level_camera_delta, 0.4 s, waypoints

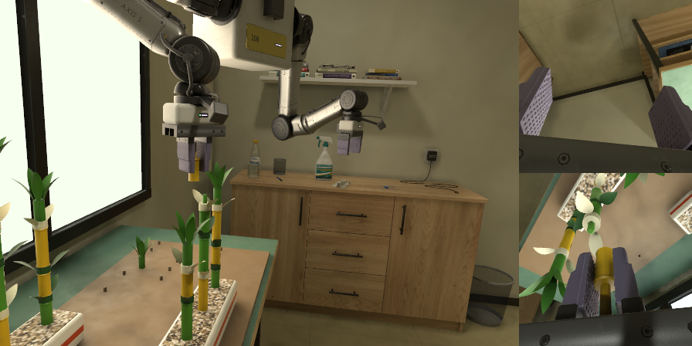R -111 103 615, 0 100 0, -75 0 -66, 17. L 322 132 1240, 0 100 0, -60 0 -80, 94. Base. Camera 441, 1 18 98, 100 -4 0

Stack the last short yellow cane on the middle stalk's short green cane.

R520505497500500500483 L500500500 B500500499
